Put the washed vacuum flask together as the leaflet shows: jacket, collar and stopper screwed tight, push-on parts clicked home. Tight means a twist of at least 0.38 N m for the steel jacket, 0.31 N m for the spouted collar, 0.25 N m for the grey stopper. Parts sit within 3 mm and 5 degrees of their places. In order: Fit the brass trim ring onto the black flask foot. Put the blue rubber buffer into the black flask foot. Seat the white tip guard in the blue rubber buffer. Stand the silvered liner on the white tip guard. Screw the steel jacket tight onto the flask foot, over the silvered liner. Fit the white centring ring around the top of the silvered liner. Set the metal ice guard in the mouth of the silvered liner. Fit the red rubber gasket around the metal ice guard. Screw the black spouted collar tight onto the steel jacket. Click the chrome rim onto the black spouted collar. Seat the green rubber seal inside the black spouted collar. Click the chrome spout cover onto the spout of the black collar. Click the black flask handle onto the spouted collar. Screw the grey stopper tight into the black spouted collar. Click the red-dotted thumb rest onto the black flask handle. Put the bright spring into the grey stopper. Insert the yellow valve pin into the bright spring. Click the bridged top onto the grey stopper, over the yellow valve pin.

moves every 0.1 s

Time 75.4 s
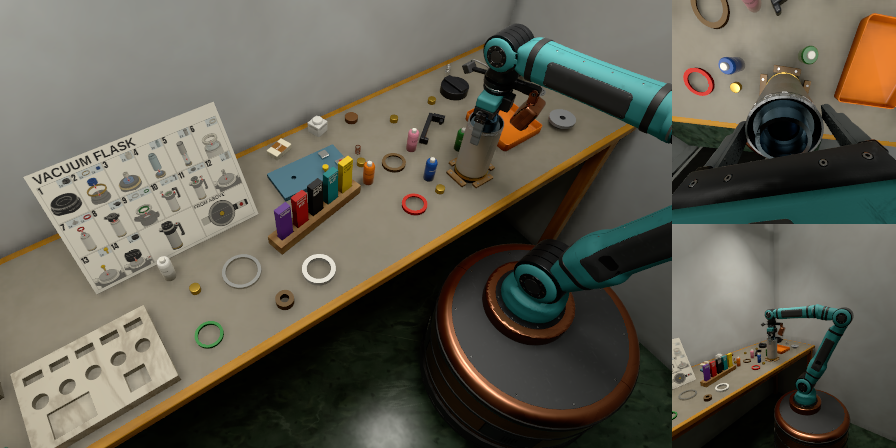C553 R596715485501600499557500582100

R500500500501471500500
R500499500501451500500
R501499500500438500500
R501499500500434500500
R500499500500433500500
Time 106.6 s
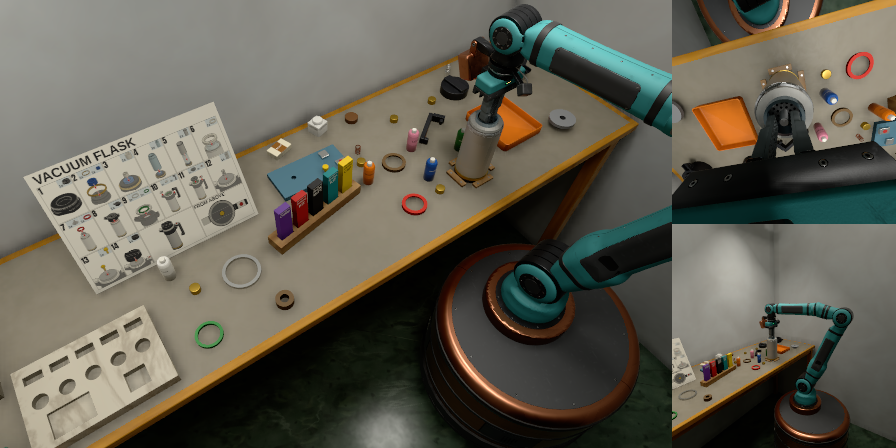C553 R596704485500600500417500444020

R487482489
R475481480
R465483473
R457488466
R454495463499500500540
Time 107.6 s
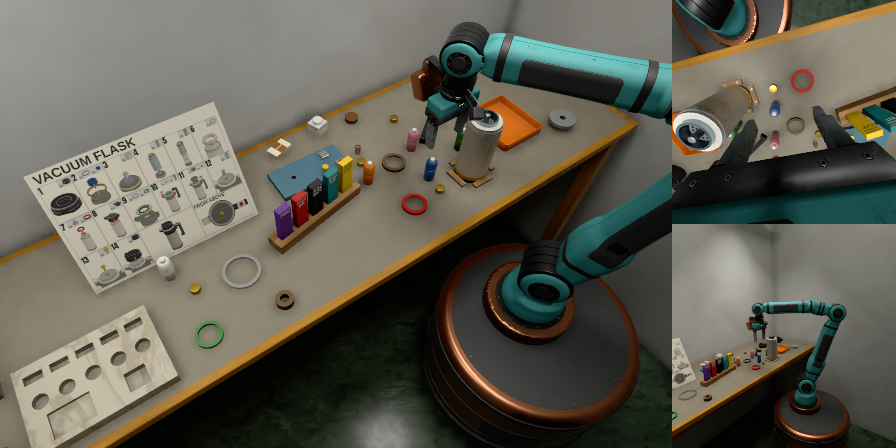C553 R564702460501600501417501444078

R469540475
R479548483
R488555489
R495558494
R499558497
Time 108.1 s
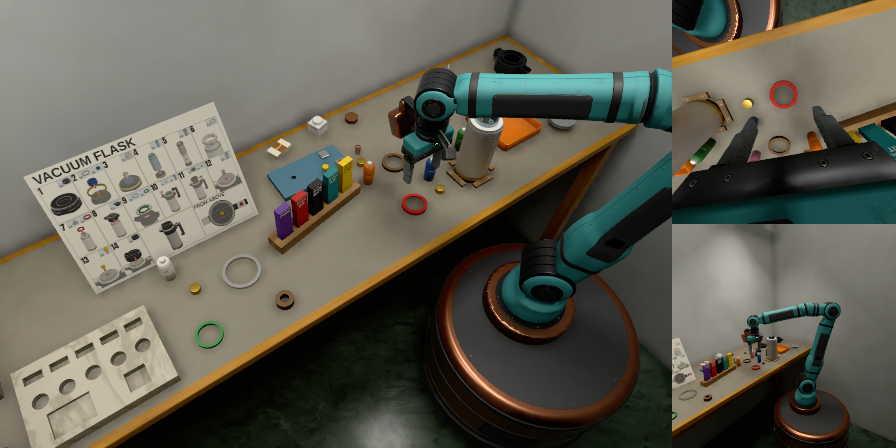C553 R554724453500600500417500444078

R501551499
R501542500
R501528500
R500517499
R501507499
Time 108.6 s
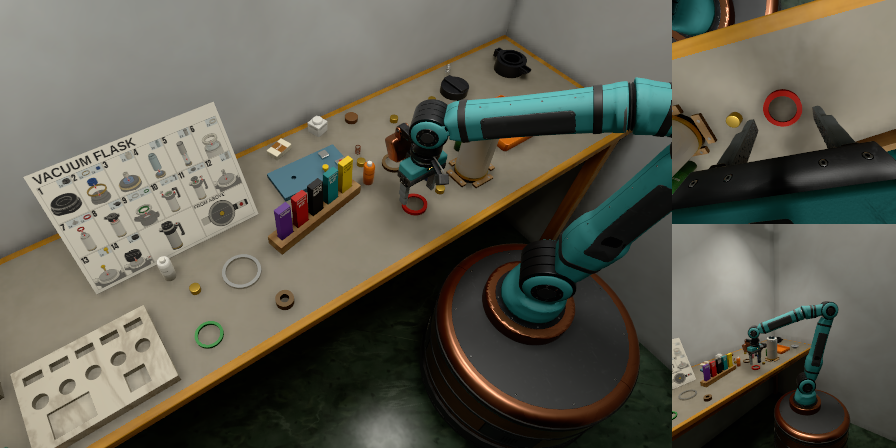C553 R554741453500600500417500444078

hold
hold
hold
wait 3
R501505500
R501511501
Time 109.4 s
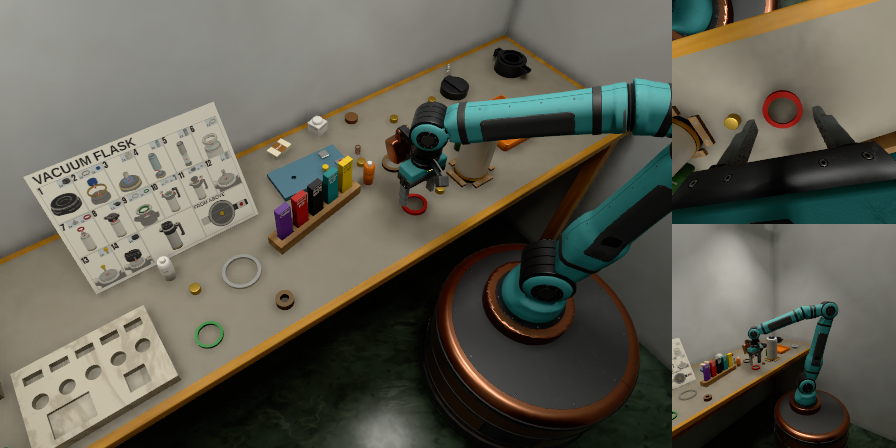C553 R554743453500600500417500444078

R501519502
R501523503
R501522502
R501517501
R501510500
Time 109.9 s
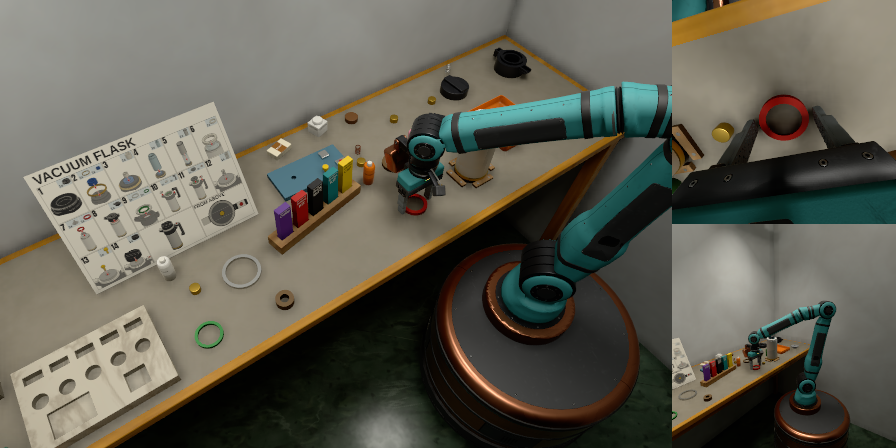C553 R555752454500600500417500444078

hold
hold
hold
R500499499500500500462
hold
hold
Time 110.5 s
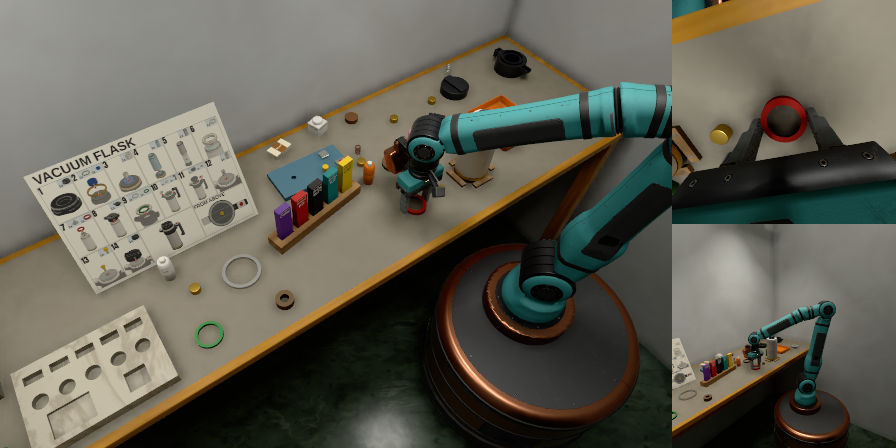C553 R554753454500600500417500444049

hold
R501499500500500500497
hold
hold
hold
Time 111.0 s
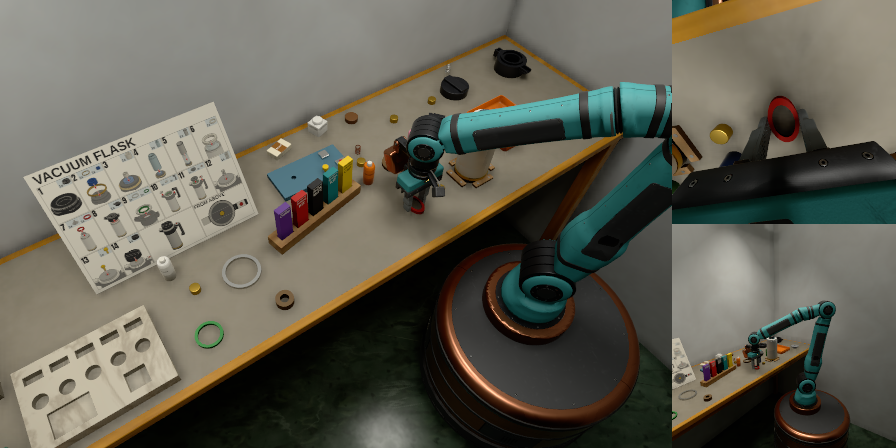C553 R555753454500600500417500444039

hold
R501496499
R501491499
R500480499
R500469500
R501456500
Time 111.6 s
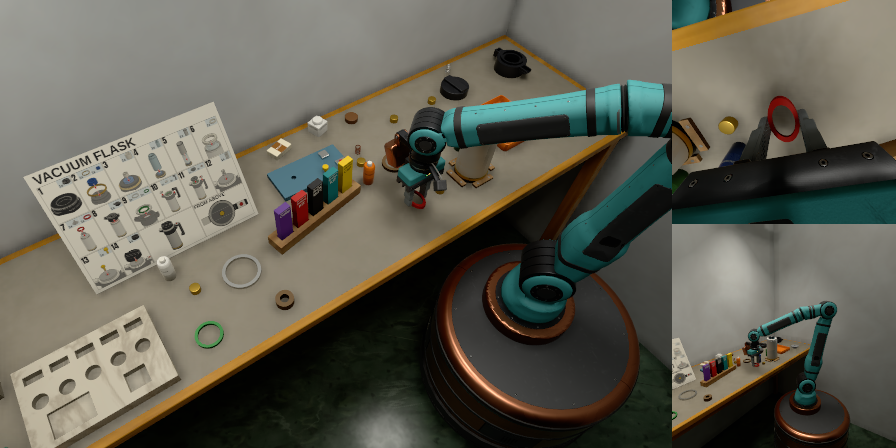C553 R554745454500600500417500444039

R502447501
R505441502
R509439505500501500500
R515441509500502500500
R520444514500504500500
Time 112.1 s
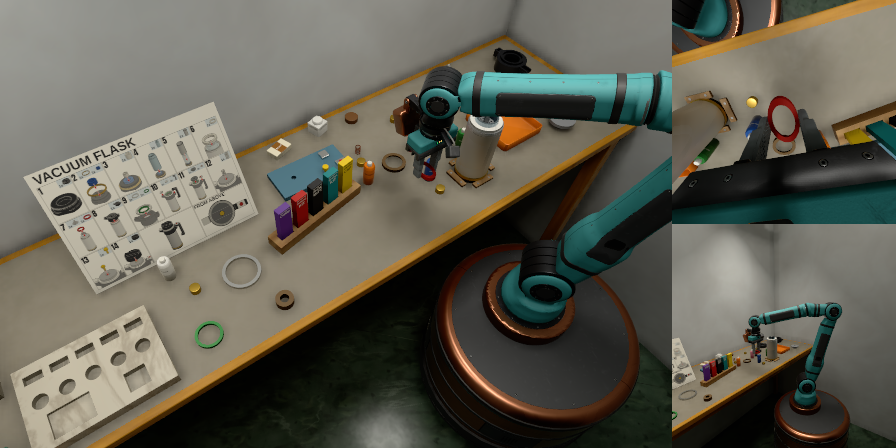C553 R558720457500600500416499445039

R527449519500505500500
R533454524500506499500
R538460527500507499500
R542466530501508499500
R545472532501508500500
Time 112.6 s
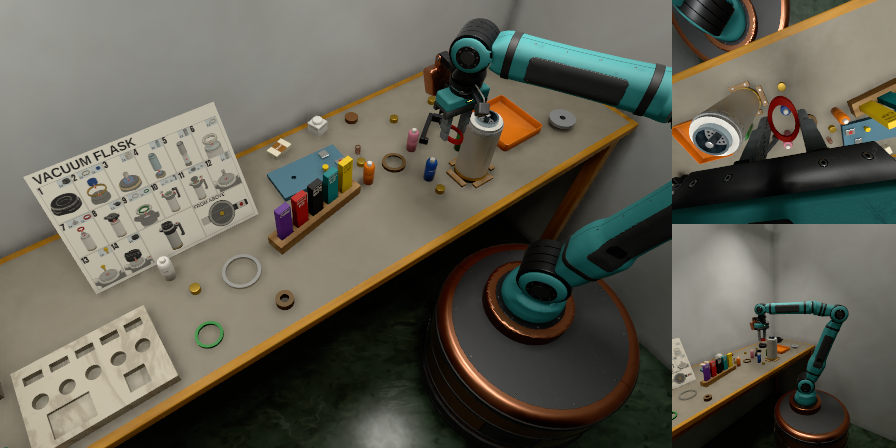C553 R573701468499600499411499454039

R548479534501509499500
R548486535500509499500
R547492534500509499500
R539500529501507499500
R531505522501505499500
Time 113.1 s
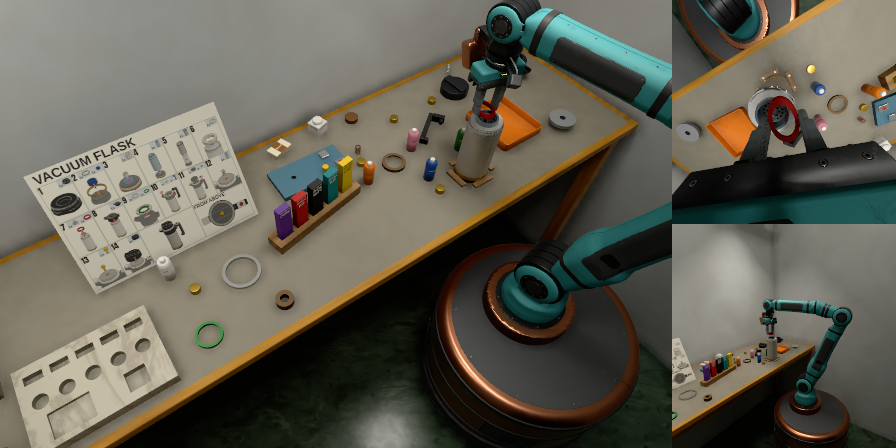C553 R593697482499600499406499466039

R518509513
R509509506
R503507502
R501503500
hold
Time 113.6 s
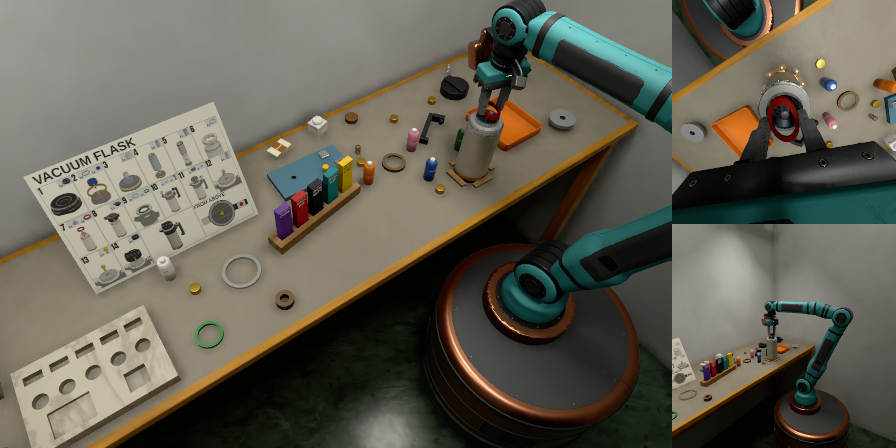C553 R596700485500600499406500467039

hold
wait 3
R500501499
R500503499
R500508499
R501510500
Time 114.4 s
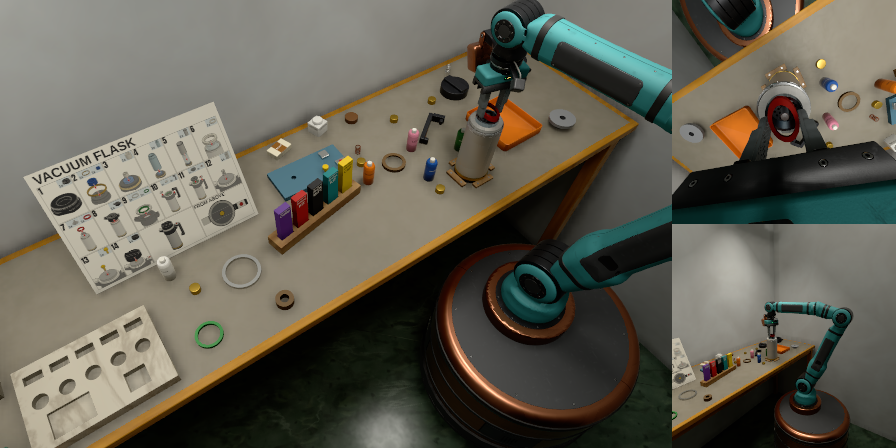C553 R596701485500600499406500467039

R501509500
R500504500500501500525
R500501499
hold
hold
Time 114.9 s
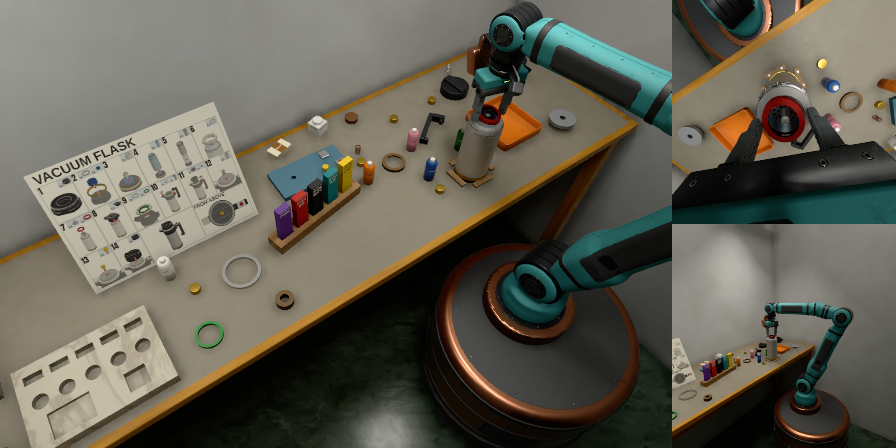C553 R596703485500600499405500468064

hold
R500501500
R500503500
R500504499
R500504499500500500513
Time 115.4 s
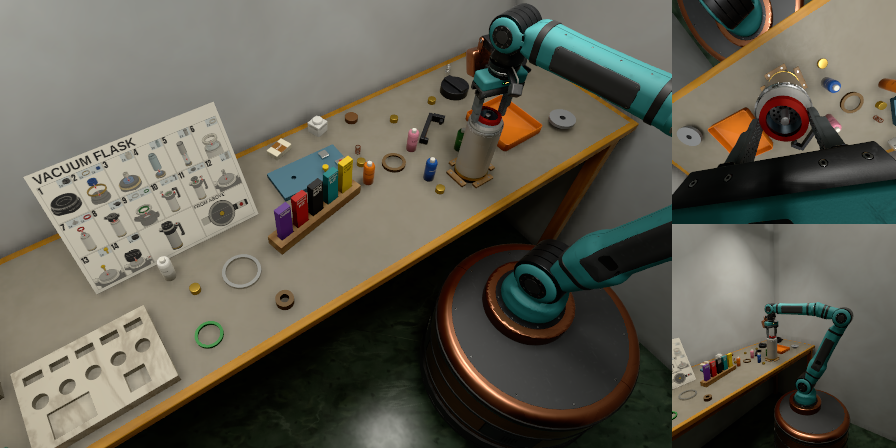C553 R596705485500600499405500468065

hold
hold
hold
hold
hold
hold
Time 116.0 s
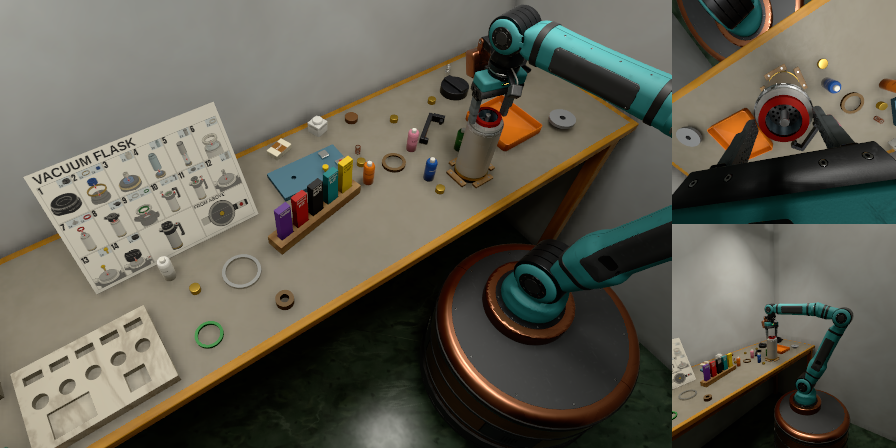C553 R596705485500600499405500468077

R499499499500500500489
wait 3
R501500499
hold
R500499499500500500511
R500499499
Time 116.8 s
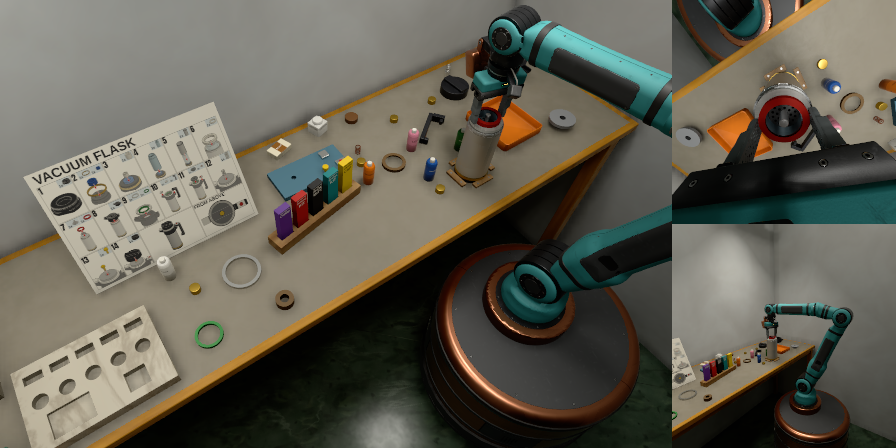C553 R596705485500600499405500468076

hold
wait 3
R500496499
R501491500
R503482505
R506476512
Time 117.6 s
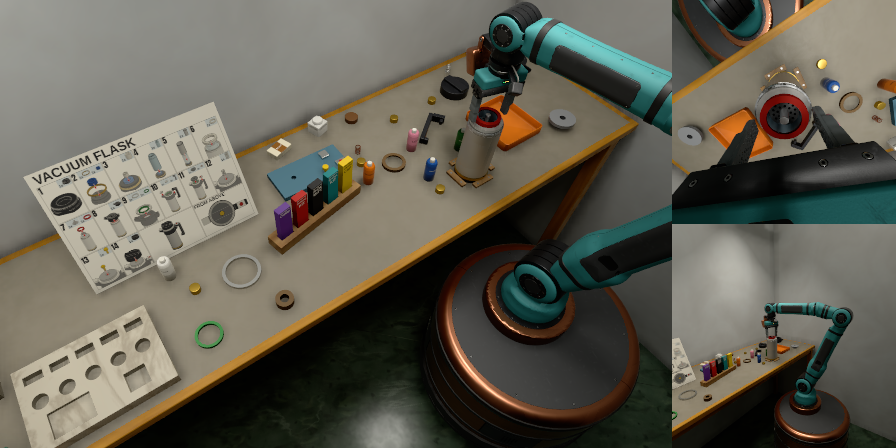C553 R596703485500600499405500468077

R510476524
R515481535
R520491546
R524501553501501500533
R526507557
